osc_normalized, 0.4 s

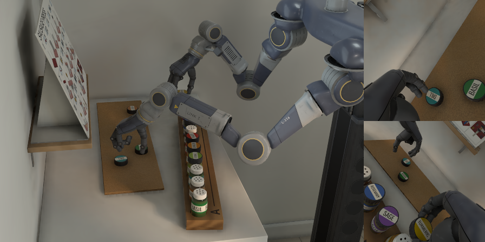R 432 -262 1010, 0 0 -100, 95 32 0, 34, tips 16 22 124, 24 70 125, 5 71 125, -10 43 56, -22 42 51. L 639 -30 933, -1 1 -100, -89 46 1, 57, tips 15 -11 125, 23 -83 125, 6 -82 125, -10 -41 66, -22 -39 59. Base. Camera 759 1364 1772, -18 -87 -47, -98 18 3

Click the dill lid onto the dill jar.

[-0.067, -0.038, 0.025, 0.003, -0.008, -0.016, 0.59, 0.000, 0.000, 0.000, 0.000, 0.000, 0.000, 0.000, 0.000, 0.000, 0.000, 0.000, 0.000, 0.000, 0.000, 0.000, 0.161, -0.111, -0.092, -0.004, -0.003, 0.011, -0.19, 0.000, 0.000, 0.000, 0.000, 0.000, 0.000, 0.000, 0.000, 0.000, 0.000, 0.000, 0.000, 0.000, 0.000, 0.000, 0.000, 0.000, 0.000]
